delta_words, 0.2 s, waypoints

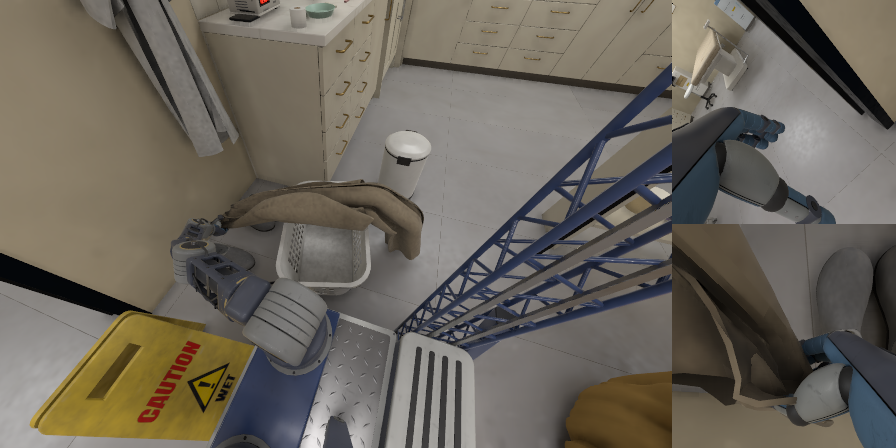R -545 881 647, -15 28 95, 19 95 -25, 17, tips 12 35 101, 19 61 104, 4 67 104, -10 61 102. L -636 287 -2, 0 100 0, 95 0 -32, 81, tips 13 10 103, 18 -89 104, 3 -89 105, -11 -90 102. Head -71 54. Camera 1117, 0 81 58, 100 0 0

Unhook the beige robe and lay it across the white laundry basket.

R right 15 down 16 near 1 tipright 3 close 14t494519491i499490498m501488497r501496499 L right 0 tipaway 0 E501499
